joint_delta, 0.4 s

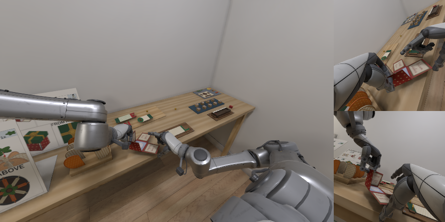R joints 8 67 -53 138 -48 -44 116, 481 -174 57, 61 47 -64, 72 1 69, 73, tips 9 -10 133, 16 112 134, 7 47 80, -11 44 71. L joints 109 40 -98 115 -126 47 -95, 526 -67 87, 11 -9 -99, -80 59 -14, 0, tips 19 -45 122, 19 -57 123, 7 -48 68, -11 -47 61. Torso joints 556. Base. Camera 131 -46 513, 72 -41 -56, -50 -87 0

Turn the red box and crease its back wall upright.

R529482489492528490476501t500500499r500500500 L491491492501476501519500t502489495i502509495r500500500 T499 B500500500
